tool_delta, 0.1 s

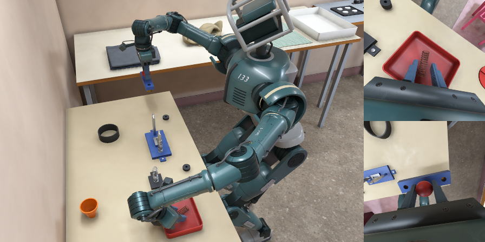R -164 695 1179, 1 100 1, -29 0 96, 38. L -23 870 588, 47 79 40, 65 -1 -76, 32. Base. Camera 1691, -1 63 77, 100 1 0

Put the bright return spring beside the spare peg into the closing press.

R500500499500500500487 L503500494500498501500 B500500500
